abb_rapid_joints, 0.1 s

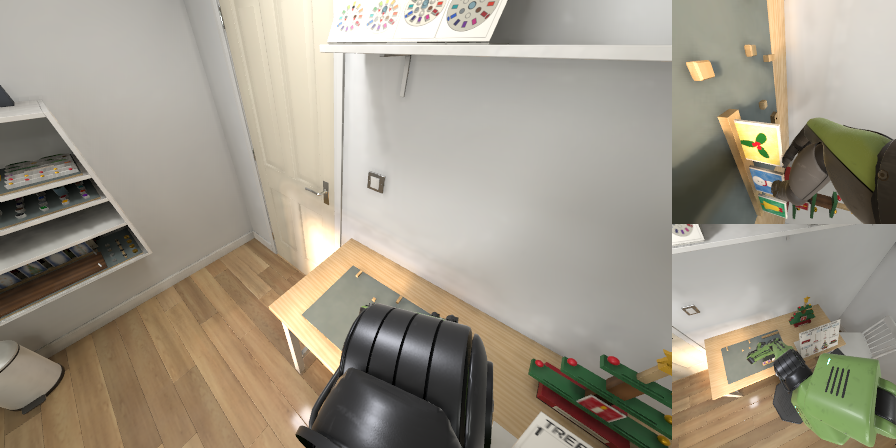R joints -19 35 62 -96 76, 19 -531 79, -80 15 -58, -19 -98 1, 11, tips 15 28 124, 15 65 126, 6 43 74, -10 40 66. Torso joints 914. Base. Head -60 39. Camera 92 -75 901, 39 -68 -63, -87 -50 0
MoveAbsJ [-19.2,34.9,62.0,-96.1,76.5], vmax, fine, tool0;
g_MoveTo 11.5;
Set_thumb [15.1,28.0,124.0];
Set_index [15.1,65.4,125.6];
Set_middle [6.3,43.5,74.5];
Set_ring [-10.1,40.3,66.3];
Set_torso [914.4];
Set_base [0.0,0.0,0.0];
Set_head [-60.3,38.8];

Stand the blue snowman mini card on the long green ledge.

MoveAbsJ [-19.1,34.3,60.0,-93.2,77.2], vmax, fine, tool0;
Set_thumb [14.8,27.8,124.2];
Set_index [14.8,65.8,125.6];
Set_middle [6.1,43.8,73.9];
Set_ring [-10.2,40.3,65.9];
Set_head [-60.2,38.8];
